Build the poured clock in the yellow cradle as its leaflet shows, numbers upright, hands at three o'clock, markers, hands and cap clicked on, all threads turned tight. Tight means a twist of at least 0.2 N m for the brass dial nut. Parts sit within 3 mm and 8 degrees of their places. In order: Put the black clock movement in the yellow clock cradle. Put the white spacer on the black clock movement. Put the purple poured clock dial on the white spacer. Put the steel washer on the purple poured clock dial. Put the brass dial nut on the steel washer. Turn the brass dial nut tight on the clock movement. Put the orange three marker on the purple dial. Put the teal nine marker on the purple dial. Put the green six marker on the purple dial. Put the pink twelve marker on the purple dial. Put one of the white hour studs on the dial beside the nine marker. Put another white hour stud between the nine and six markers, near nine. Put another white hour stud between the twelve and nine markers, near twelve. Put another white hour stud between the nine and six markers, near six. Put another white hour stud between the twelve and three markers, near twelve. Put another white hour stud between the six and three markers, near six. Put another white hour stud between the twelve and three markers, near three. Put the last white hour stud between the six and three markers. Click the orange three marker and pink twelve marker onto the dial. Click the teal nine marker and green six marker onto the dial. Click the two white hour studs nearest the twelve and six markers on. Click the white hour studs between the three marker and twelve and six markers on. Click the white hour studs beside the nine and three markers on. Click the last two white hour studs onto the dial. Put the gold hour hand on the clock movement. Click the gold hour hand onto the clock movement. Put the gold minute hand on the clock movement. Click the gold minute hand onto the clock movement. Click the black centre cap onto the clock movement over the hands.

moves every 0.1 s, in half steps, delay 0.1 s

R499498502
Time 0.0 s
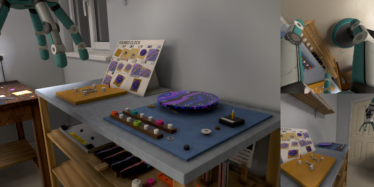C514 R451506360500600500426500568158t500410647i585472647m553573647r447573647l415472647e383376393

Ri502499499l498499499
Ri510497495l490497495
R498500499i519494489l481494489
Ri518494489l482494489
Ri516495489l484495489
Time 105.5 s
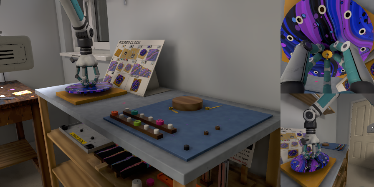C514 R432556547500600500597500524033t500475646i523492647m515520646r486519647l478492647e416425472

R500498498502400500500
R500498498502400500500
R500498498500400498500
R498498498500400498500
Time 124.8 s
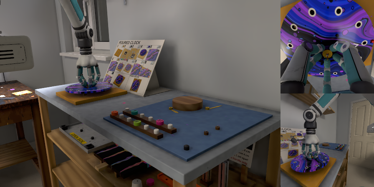C514 R432556547500600500589500454032t500476646i523493646m514520646r486519646l478492646e415426472

R499502496500398500500m502502500
R501502496500398500500t500499500i500500499m500499500r500500499l500501500
R501502496500398500500t500504499i494502498m496494498r504495498l506502498
R501502496500398500500t500508497i489504495m493490495r507490495l511504495
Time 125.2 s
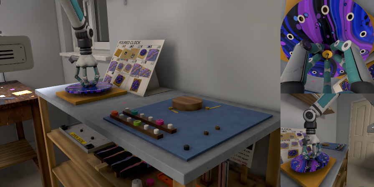C514 R432556547500600500595500531037t500474646i525492646m515522646r485522646l476492646e415425472

R498500498500398500500t500509496i487504494m493489494r507489494l512504494
R500498498500398500500i491503496r505492496
R498498498500398500500t500504499l507503497
R499498496500398500500t500503499
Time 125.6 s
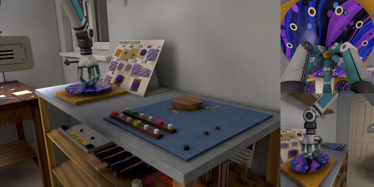C514 R432557547500600500545500589021t500481643i517494643m511516644r489514642l483494643e416426472

R499498496500398500500t500500501i498501500m499497499r501500500l503503499
R499500496500398500500t500498501i500499501m500499500r500501501l501502499
R499500496500398500500
R498502498500398500500
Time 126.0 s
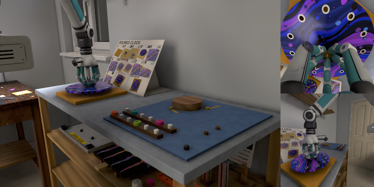C514 R432556547500600500469500595021t500481644i517495643m511515643r489514643l483493644e416426472

R498502498500398500500t500498501i502499501m501501501r499502501l499501501
R501500496500398500500t500498501i503499501m502502501r499503501
R501500496500404500500t500498501r498503501l498501501
R499500496500418498500t500497502i505498503m503503503r497504503l496499502
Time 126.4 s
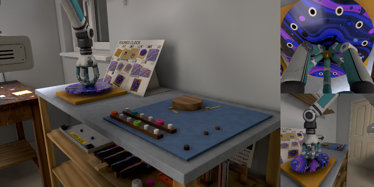C514 R432557547500600500411500545025t500479645i519494644m511516644r488516644l481493645e416426472

R498500498500442498500t500496502i504499502m502503502l495499502
R498500498500472500500l494499502
Rt500497501
Rm501501501r499503501
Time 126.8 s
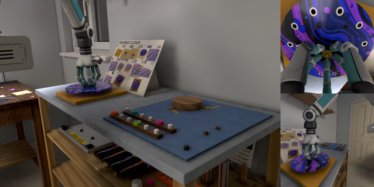C514 R432556547500600500400501501031t500476646i523493646m514519646r486518646l478493646e415426472

Ri501499501m501501501
R501500496
R501498496t500498501
Rt500502500i498500500m499498500r502499500l502500500
R501498496t500505500i495501500m497496500r503496500l505501500
Rt500506500i495502500
R500498498t500506500i495502500m497496500r503496500l505501500
